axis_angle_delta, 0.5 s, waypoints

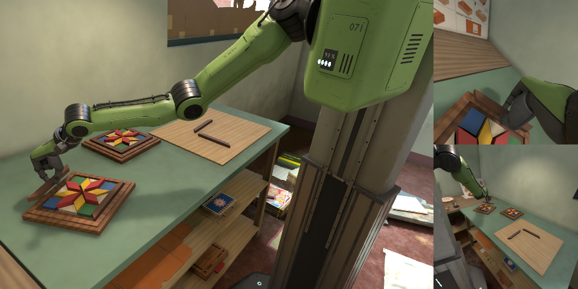R 604 -487 71, 0 -2 -100, 68 -73 1, 5, tips 15 33 124, 15 61 125, 7 45 62, -10 43 56. Base. Camera 664 297 572, -57 -68 -47, -79 61 9

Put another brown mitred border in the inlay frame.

position: -0.5 -0.5 -1.5; rotation: 0.38 -0.12 -0.92 1.5; gripper: 0.0; thumb: 0.1 0.8 -0.2; index: 0.1 -0.8 -0.2; middle: 0.0 0.0 0.0; ring: 0.0 0.0 0.0
